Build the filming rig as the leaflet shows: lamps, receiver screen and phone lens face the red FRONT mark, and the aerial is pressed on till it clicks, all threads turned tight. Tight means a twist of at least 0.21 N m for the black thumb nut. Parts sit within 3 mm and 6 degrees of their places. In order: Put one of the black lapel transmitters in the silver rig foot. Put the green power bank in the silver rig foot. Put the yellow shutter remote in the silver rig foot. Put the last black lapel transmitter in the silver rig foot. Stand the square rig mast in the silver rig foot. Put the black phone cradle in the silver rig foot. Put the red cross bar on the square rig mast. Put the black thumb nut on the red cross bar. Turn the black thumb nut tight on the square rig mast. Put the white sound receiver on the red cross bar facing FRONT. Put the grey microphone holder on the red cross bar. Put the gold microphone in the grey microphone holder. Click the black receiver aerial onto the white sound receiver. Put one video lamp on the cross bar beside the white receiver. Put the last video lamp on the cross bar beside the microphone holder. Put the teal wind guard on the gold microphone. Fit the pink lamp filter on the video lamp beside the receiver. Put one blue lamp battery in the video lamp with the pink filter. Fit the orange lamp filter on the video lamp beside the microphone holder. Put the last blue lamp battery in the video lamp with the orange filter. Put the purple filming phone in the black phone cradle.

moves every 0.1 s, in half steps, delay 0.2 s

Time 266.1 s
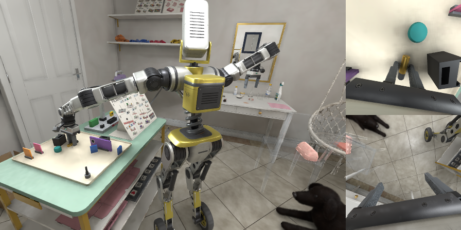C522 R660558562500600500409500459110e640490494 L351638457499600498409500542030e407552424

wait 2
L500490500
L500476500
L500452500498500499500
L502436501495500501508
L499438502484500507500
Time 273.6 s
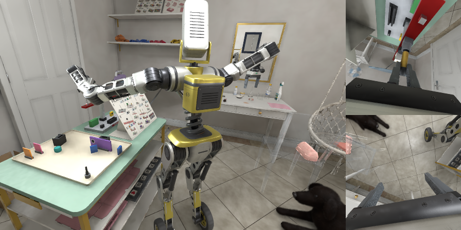C522 R660558562500600500409500459110e640490494 L359569528508570571401500511017e405553442

L500510500e503510502
L500510500
L500510500
L500510500
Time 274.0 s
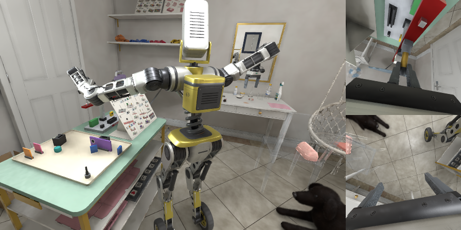C522 R660558562500600500409500459110e640491494 L359572528508570571401500511017e405554442

L500510500
L500510500
L500510500
L500510500
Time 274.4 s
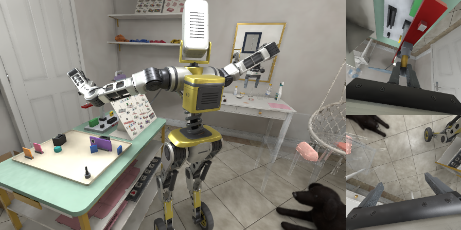C522 R660558562500600500409500459110e640491494 L359574528508570571401500511017e406555442

L500510500
L500508500
hold
L500510500
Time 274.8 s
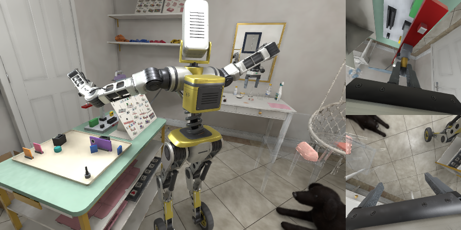C522 R660558562500600500409500459110e640491494 L359576528508569572401500511017e406556441

hold
hold
L500506500
L500504500498500499510
L500504500498500499508
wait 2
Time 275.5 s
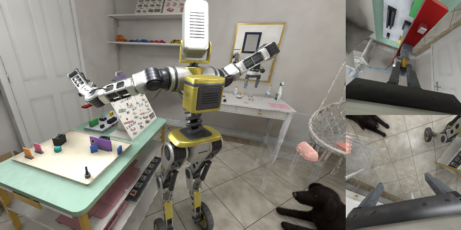C522 R660558562500600500409500459110e640491494 L359576528508569572401500511027e406556441

hold
hold
L500486500
L500470500
L502454497
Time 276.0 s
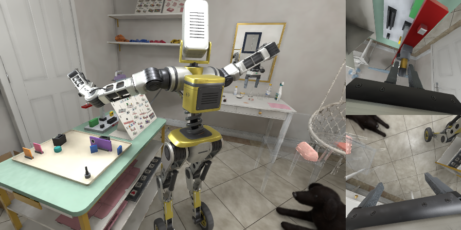C522 R660558562500600500409500459110e640491494 L359576528508570571401501511025e406556442

L504446493495498501507
L509462477483494502500
L516486461471490502500
L524502442461486503500
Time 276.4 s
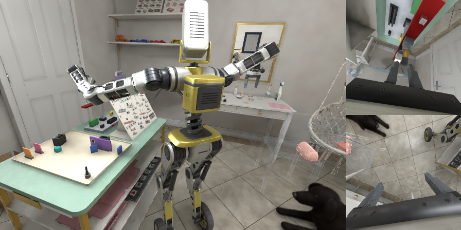C522 R660558562500600500409500459110e640491494 L359567528507571570400500510032e404552442

L532506430453484500500
L537508422448484497500
L537510417448484497500
L539514409451484497500
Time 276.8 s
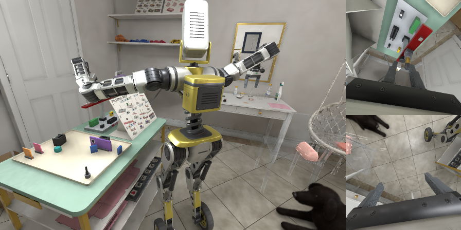C522 R660558562500600500409500459110e640491494 L365566516500588548400500500032e403546436

L542518401455486494500
L542524393460490493500
L541530387465492493500
L540532389473494495500
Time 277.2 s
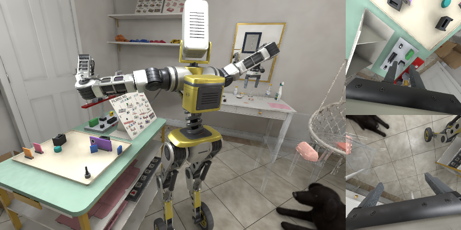C522 R660558562500600500409500459110e640491494 L373569496498599513401500487032e403541428

L537534394480496495500
L536536391482498494500e548378438
L537542385486500496500e554408444
L538544381489500496500e556424452
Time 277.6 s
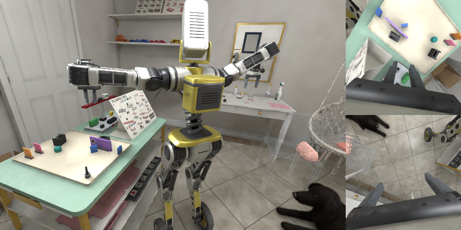C522 R660558562500600500409500459110e640491494 L381576472501600491402499482032e409520410

L539544379487498495500e553436461
L539544379486498496500e549448471
L538544381486500496500e544460477
L536544380486500496500e538468483
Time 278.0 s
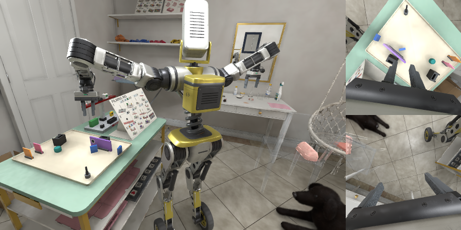C522 R660558562500600500409500459110e640490494 L390586445504598481402500481032e421502399

L536542380485498498500e530474488
L539542379485498498500e523480493
L538544381486500496500e515488495
L532554394486500496500e497504501
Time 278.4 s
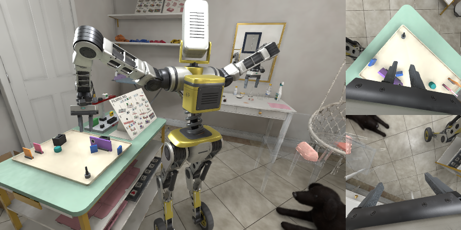C522 R660558562500600500409500459110e640491494 L398596418506595470402500481032e430494395

L525566415489498498500e478522506
L518570446494500499500e468542502
L508564475496500500500e470544499
L501544494
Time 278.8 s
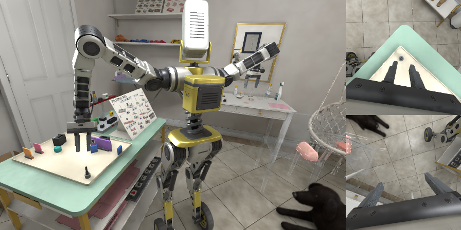C522 R660558562500600500409500459110e640491494 L405608395508592462402500480032e429495395

L500520500
L500506500
hold
hold
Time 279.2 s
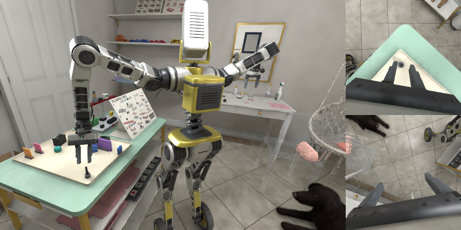C522 R660558562500600500409500459110e640491494 L406618392508591460402500480032e424502395

L501510503
L502522504
L502536501
L500546500
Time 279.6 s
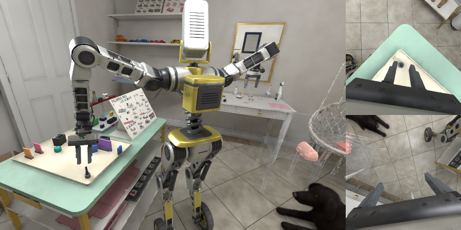C522 R660558562500600500409500459110e640491494 L406619392508591460402500480032e424503395

L500548500
L502542501
L500528500
L500512500
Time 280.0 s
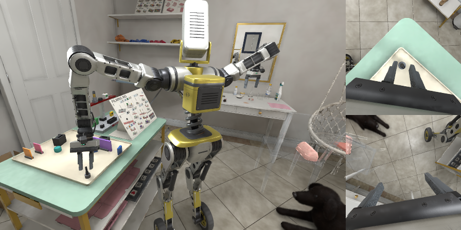C522 R660558562500600500409500459110e640491494 L406628392508591460402500480032e418510398

L500504500
hold
hold
L500500500500500500468
